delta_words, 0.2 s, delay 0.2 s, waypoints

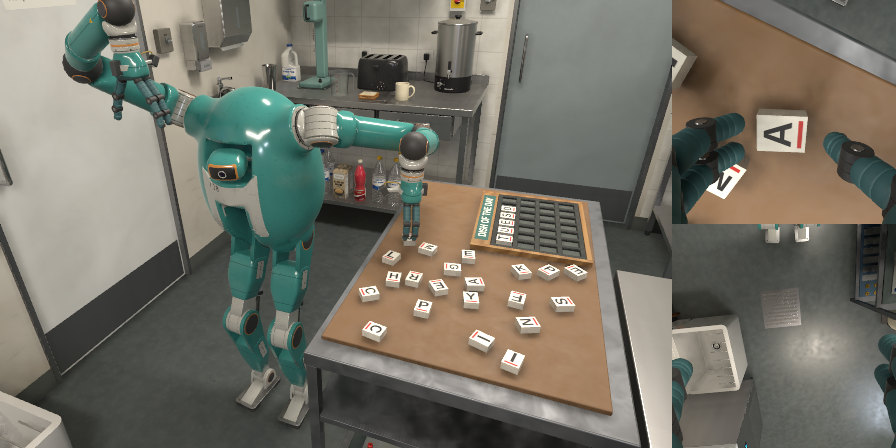R -467 292 1110, 0 100 0, 90 0 -43, 126, tips 0 -75 146, 12 74 147, -12 74 147. L 183 624 1142, -2 100 0, 3 0 100, 56, tips 0 37 146, 12 -35 147, -12 -36 147. Base. Camera 679, -1 47 88, 100 2 0

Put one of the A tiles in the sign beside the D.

R right 1 tipaway 0 L right 2 down 19 near 2 ccw 1 open 1t500501500i500500500m500500500 B500500500
